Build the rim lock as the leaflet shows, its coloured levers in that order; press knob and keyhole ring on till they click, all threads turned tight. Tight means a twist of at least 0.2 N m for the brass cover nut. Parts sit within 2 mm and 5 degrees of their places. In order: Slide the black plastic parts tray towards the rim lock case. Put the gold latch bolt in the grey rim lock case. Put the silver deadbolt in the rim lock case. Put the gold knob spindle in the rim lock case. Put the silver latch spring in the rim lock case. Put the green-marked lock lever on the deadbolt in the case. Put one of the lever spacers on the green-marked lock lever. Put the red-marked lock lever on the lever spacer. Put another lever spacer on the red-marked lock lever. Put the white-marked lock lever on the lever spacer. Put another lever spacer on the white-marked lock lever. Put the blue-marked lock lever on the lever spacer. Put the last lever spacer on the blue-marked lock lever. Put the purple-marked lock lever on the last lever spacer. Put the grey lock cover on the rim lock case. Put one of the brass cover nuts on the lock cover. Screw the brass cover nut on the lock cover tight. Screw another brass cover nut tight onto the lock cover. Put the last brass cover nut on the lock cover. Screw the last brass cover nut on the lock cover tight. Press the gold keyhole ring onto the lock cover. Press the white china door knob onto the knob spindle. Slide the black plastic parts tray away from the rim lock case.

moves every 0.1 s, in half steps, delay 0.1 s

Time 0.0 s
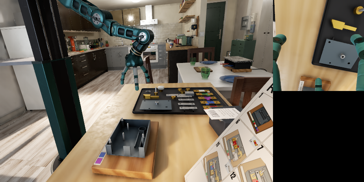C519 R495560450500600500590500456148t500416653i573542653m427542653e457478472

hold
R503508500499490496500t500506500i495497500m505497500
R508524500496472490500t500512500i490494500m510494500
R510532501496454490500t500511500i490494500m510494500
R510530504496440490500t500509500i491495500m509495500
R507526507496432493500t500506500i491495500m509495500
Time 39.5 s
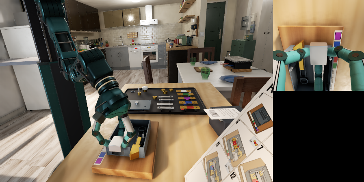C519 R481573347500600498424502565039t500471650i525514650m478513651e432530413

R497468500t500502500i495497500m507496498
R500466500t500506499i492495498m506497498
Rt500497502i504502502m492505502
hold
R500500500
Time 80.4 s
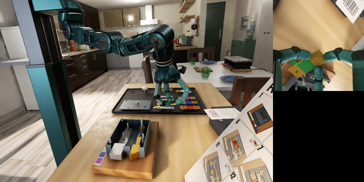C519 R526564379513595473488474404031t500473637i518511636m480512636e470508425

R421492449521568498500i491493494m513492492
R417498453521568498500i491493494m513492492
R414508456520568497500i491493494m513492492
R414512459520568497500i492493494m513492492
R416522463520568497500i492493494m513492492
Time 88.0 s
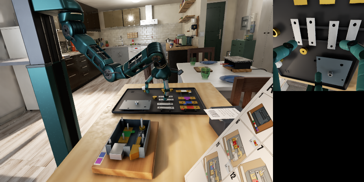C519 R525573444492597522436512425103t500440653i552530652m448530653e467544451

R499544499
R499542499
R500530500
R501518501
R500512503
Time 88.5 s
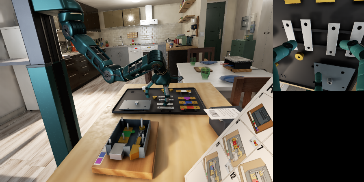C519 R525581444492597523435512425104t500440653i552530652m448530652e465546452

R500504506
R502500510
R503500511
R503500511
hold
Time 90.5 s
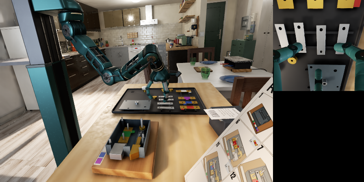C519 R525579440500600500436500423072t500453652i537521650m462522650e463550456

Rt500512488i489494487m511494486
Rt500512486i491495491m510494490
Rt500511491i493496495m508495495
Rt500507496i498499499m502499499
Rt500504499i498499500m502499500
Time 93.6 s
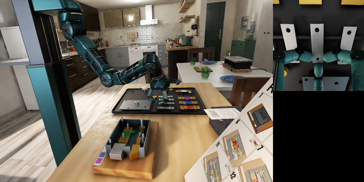C519 R525589439500600500437500423016t500479635i516509635m492505631e461553458

R500488500t500506497i492495496m501500500
R501478501t500503499i495497498m497502503
R500470500i496497498
R500460500m497502503
R500452500m498501501
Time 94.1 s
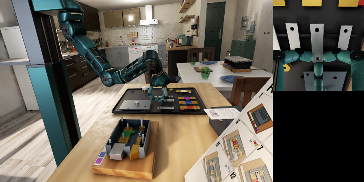C519 R525581439500600500437500423018t500479636i516509636m490506634e462551457

R500464500
R500484500i496497497
Ri496497497
Ri496497497
R499500499i496497497
R493494482500514500500i496497497
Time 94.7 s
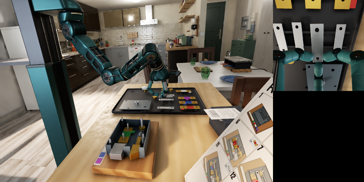C519 R525578439500600500437500423018t500479636i516509636m489506634e463550456

R481484459499530499500i496497497
R468476435497546500500i496497497
R458470420497556500500i496497497
R450468410496560501500i496497497
R446470406494562500500i496497497
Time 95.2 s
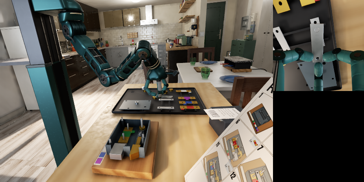C519 R516571422499600498411499455018t500479636i516509636m489506634e458550450

R442472405494564500500i496497497
R440476406496564501500i496497497
R442480405496562501500i496497497
R442488405494564503500i496497497
R440500409497564503500i496497497
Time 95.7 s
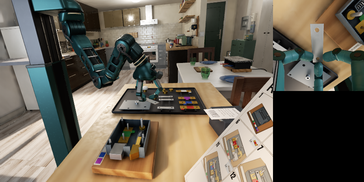C519 R502566399497600496400497507018t500479636i516509636m489506634e452549440

R442510413499564504500
R449522423501560504500
R459532436501554504500
R468538452503542503500
R478538468503532503500
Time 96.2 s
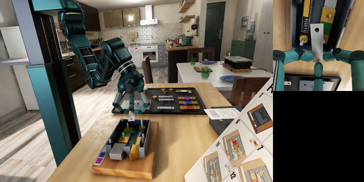C519 R489571378492600500419494558018t500479636i516509636m489506634e447547435

R487524482501520501500
R497510494i496496497
Ri496496497
R501500501i496496497
Ri496496497
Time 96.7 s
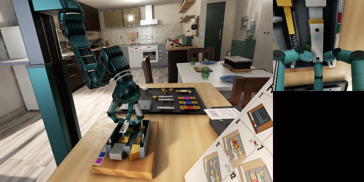C519 R486575375492600503426492567018t500479636i516509636m489506634e446547434

R500498500510500498500i496496497
R500498500521500495500i496496497
R499496499518500495500i496496497
R497496500i496496497
Ri496496497
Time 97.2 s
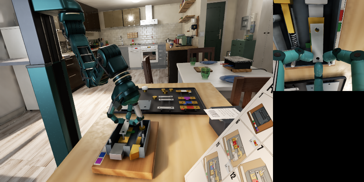C519 R486575375494599513426487566018t500479636i516509636m489506634e446544430

R500502503i496496497
R500506500i496496497
R500508500i496496497
R500510500i496496497
R500514500t500502499i497497497
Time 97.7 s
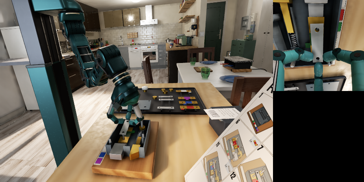C519 R486576376494599513426487566018t500479636i516509636m489506634e446545431

R500510500t500501500i499499499
R500504500t500499500i501500500
Ri501501500m499501500
Rt500498500i502501500m498501500
Rt500497500i503502500m496502500
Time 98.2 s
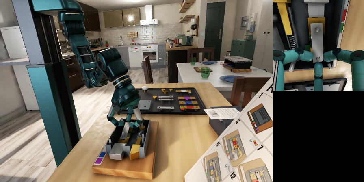C519 R486578375494599513426487566020t500478636i517510636m488507634e446545431

R500500500501500501500t500495500i504502500m494504501
Rt500498500m493504502
Rm494503502
hold
R500498500m498501501
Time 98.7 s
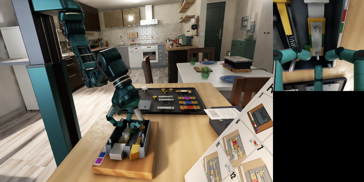C519 R486578375494599514426486566031t500475636i521512636m481511636e446545431

R500488500m498501501
R500474500
R500454500
R500440500
R500454500
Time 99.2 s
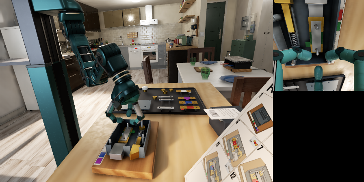C519 R486570375494599514426486566033t500475636i521512636m479512637e447541429

R499480501
hold
hold
R508494500496482501500t500499500i502501500m499501500
R517488500493462504500t500493500i506504500m494504500
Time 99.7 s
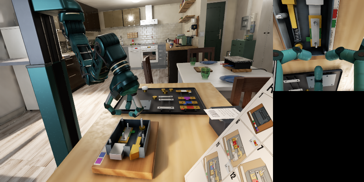C519 R486566375493599513425486565033t500475636i521512636m478512637e448540428

R526486502492446509500t500492501i507504501m493504501
R533488504490436510500
R540490505487430510500
R544494506489428512500
R548496508489428512500
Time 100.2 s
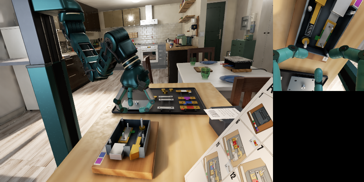C519 R494563376482598497403483517049t500467637i528516637m472516637e455535428

R551500510489428512500
R554504510489428512500
R554506510490428513500
R554508510490428513500
R554510513489428512500
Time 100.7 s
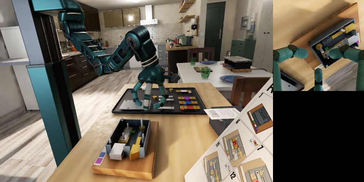C519 R508564378480595474415470456049t500467637i528516637m472516637e464528430

R553512515489428512500
R554512516490428513500
R553514517490428513500
R551514519490428513500
R550514520490428513500
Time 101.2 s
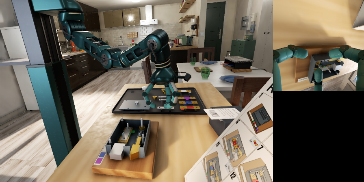C519 R523567381493589456464457418049t500467637i528516637m472516637e472522435

R548514522490428513500
R546514525492430514500
R544512526492430514500
R541508526492428514500
R537508530492428514500
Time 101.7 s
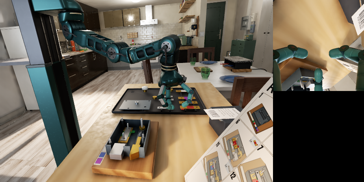C519 R535571387513586451526449418049t500467637i528516637m472516637e479516440

R533506532493428516500
R530506532492428517500
R529504533492428517500
R525502535495430517500
R520500536496430518500
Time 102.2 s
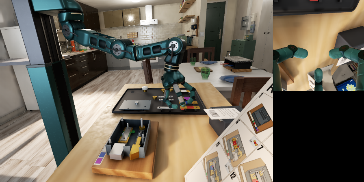C519 R544572396531586460577453458049t500467637i528516637m472516637e483515445

R518500536495428520500
R518502536495428520500
R515500537495430520500
R513500535495430520500
R511502535495430520500
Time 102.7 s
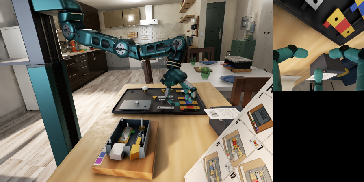C519 R549572406535591479593468518049t500467637i528516637m472516637e486515451

R509504534495430520500
R509506531495430520500
R509508528495428520500
R508508527495428520500
R506510525495430520500
